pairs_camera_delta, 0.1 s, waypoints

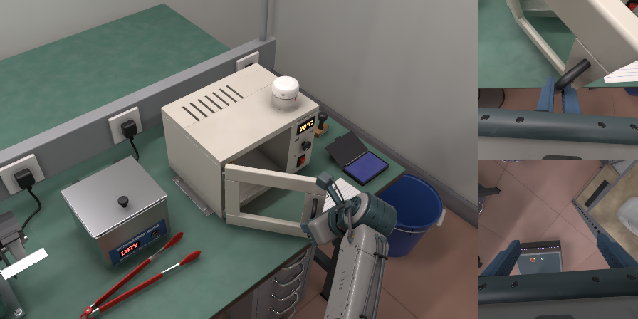R 899 -61 1010, -1 70 72, 100 8 -6, 110. L 151 141 977, -35 20 91, 82 -40 41, 10. Camera 1652, 1 -70 -72

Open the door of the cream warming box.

R: position x=+0 y=+0 z=+0 rotation rx=+0.1 ry=+0.1 rz=+0.0 | L: position x=-23 y=+26 z=-27 rotation rx=-0.1 ry=+0.1 rz=-1.2 grip=-10
